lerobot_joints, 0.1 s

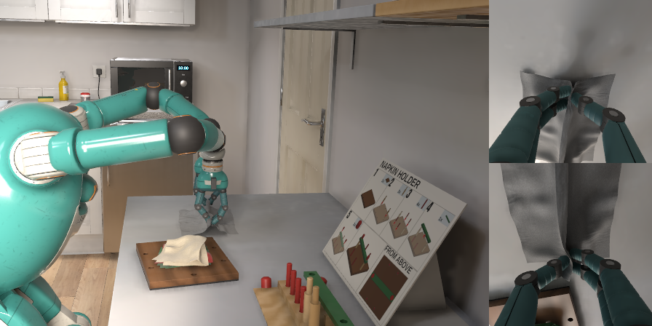R joints 125 43 -91 94 100 -77 78, 508 -19 45, 0 0 -100, 100 -4 0, 0, tips 0 -10 145, 12 6 147, -12 4 146. L joints 125 66 -98 103 -79 74 59, 519 173 43, 0 1 -100, 100 -3 0, 0, tips 0 8 145, 12 -6 146, -12 -10 146. Torso joints 360. Base. Camera 305 -1546 559, 19 96 -22, 98 -18 3
{"right_j1.pos": 125.2, "right_j2.pos": 43.5, "right_j3.pos": -91.2, "right_j4.pos": 93.9, "right_j5.pos": 100.5, "right_j6.pos": -76.9, "right_j7.pos": 77.7, "right_grip.pos": 0, "right_thumb_x.pos": 0.0, "right_thumb_y.pos": -9.6, "right_thumb_z.pos": 145.1, "right_index_x.pos": 11.5, "right_index_y.pos": 6.1, "right_index_z.pos": 146.7, "right_middle_x.pos": -11.5, "right_middle_y.pos": 4.2, "right_middle_z.pos": 146.0, "left_j1.pos": 124.8, "left_j2.pos": 66.0, "left_j3.pos": -97.7, "left_j4.pos": 103.4, "left_j5.pos": -78.7, "left_j6.pos": 73.6, "left_j7.pos": 59.1, "left_grip.pos": 0, "left_thumb_x.pos": 0.0, "left_thumb_y.pos": 8.3, "left_thumb_z.pos": 145.0, "left_index_x.pos": 11.5, "left_index_y.pos": -5.6, "left_index_z.pos": 145.9, "left_middle_x.pos": -11.5, "left_middle_y.pos": -9.5, "left_middle_z.pos": 146.1, "t1.pos": 359.9, "forward.pos": 0.0, "left.pos": 0.0, "turn_left.pos": 0.0}

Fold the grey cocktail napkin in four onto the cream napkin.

{"right_j1.pos": 126.8, "right_j2.pos": 44.2, "right_j3.pos": -90.4, "right_j4.pos": 94.5, "right_j5.pos": 101.9, "right_j6.pos": -78.3, "right_j7.pos": 77.8, "right_grip.pos": 0, "right_thumb_x.pos": 0.0, "right_thumb_y.pos": 5.5, "right_thumb_z.pos": 137.5, "right_index_x.pos": 11.5, "right_index_y.pos": -6.4, "right_index_z.pos": 141.0, "right_middle_x.pos": -11.5, "right_middle_y.pos": -6.4, "right_middle_z.pos": 140.7, "left_j1.pos": 126.5, "left_j2.pos": 67.1, "left_j3.pos": -97.0, "left_j4.pos": 104.2, "left_j5.pos": -77.3, "left_j6.pos": 75.4, "left_j7.pos": 59.2, "left_grip.pos": 0, "left_thumb_x.pos": 0.0, "left_thumb_y.pos": -6.0, "left_thumb_z.pos": 137.8, "left_index_x.pos": 11.5, "left_index_y.pos": 4.5, "left_index_z.pos": 141.5, "left_middle_x.pos": -11.5, "left_middle_y.pos": 1.2, "left_middle_z.pos": 141.8, "t1.pos": 357.9, "forward.pos": 0.0, "left.pos": 0.2, "turn_left.pos": 0.0}
